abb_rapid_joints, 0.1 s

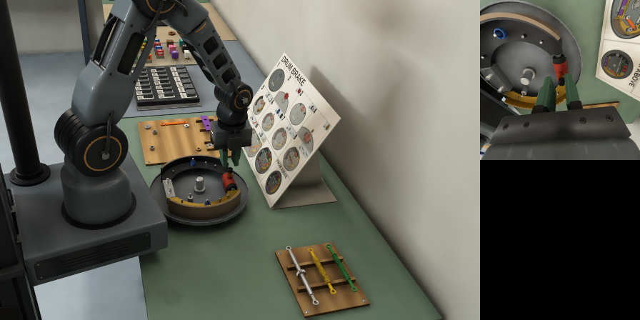R joints -11 20 127 0 32 -68, 408 67 112, 0 0 -100, 98 -20 0, 19. Torso joints 588. Base. Camera -72 -845 807, 41 72 -56, 89 -45 7
MoveAbsJ [-11.0,20.4,127.2,0.1,32.4,-67.9], vmax, fine, tool0;
g_MoveTo 18.9;
Set_torso [587.5];
Set_base [0.0,0.0,0.0];

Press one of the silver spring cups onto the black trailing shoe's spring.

MoveAbsJ [-18.2,18.8,126.6,0.1,34.6,-60.7], vmax, fine, tool0;
g_MoveTo 33.9;
Set_base [0.1,0.0,0.0];
